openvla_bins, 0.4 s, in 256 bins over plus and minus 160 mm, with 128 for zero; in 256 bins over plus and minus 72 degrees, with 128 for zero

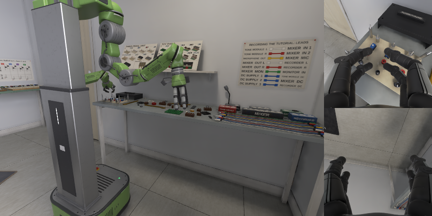R 102 -18 759, 16 98 15, 23 -18 95, 126, tips 18 -74 147, 18 74 147, -18 74 147, -18 -74 147. L -517 -178 1501, -7 40 91, 100 1 7, 23, tips 19 20 147, 18 -19 146, -18 -19 146, -18 20 146. Base. Camera 1107, 2 -97 -24

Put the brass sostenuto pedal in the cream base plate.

128 128 128 128 128 128 255 128 128 128 128 128 128 128 128 128 128 128 128 128 128 128 128 128 128 239 128 168 128 128 88 128 128 87 129 128 168 128 128 128 128
